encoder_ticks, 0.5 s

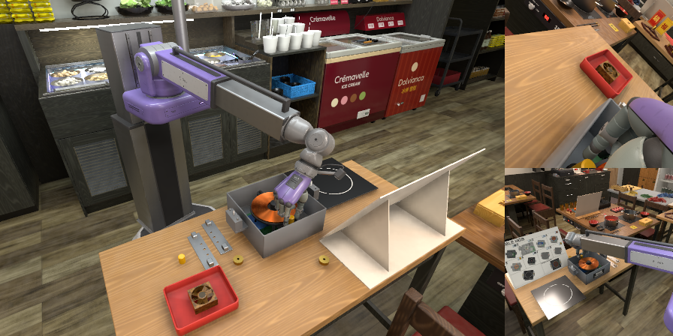R joints -2 82 257 -36 -88 100, 784 -81 79, -1 2 -100, -8 -100 -2, 12, tips 15 25 122, 15 70 123, 7 34 85, -8 31 76, -18 31 66. Torso joints 706. Base. Camera 1161 -621 668, -59 60 -54, 71 70 0
2024,2980,257,1642,1047,3186,12,15,25,122,15,70,123,7,34,85,-8,31,76,-18,31,66,706,0,0,2048

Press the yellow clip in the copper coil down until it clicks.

2019,3001,254,1635,1029,3180,12,15,25,122,15,70,124,6,36,87,-9,31,77,-17,32,70,706,0,0,2048
